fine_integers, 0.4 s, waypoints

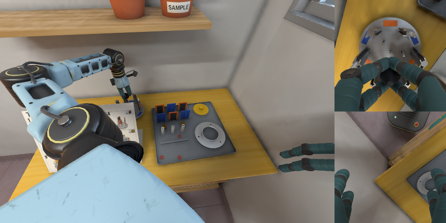R 402 -98 1161, 0 0 -100, -29 96 0, 112, tips 19 -66 131, 19 66 131, -19 66 131, -19 -66 131. L 282 629 957, 0 0 -100, -16 -99 0, 0, tips 20 3 130, 19 -6 130, -19 -8 130, -19 7 131. Base. Head 49 50. Camera 103 61 1468, 42 49 -77, 76 -65 0
40174,-9828,116103,4674,-31054,31,11170,1856,-6586,13115,1857,6572,13120,-1857,6572,13120,-1857,-6571,13121,28212,62910,95746,31277,-2498,25,0,1974,270,12988,1857,-579,13031,-1857,-768,13032,-1857,708,13067,0,0,0,8629,8708

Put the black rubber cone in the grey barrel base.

40182,-9807,116096,4675,-31055,18,11170,1856,-6583,13117,1857,6567,13123,-1857,6567,13123,-1857,-6567,13123,28099,62870,89686,31386,-2506,-19,38,1891,-427,12664,1857,721,12408,-1857,489,12478,-1857,-630,12409,3,-1,0,8604,8703
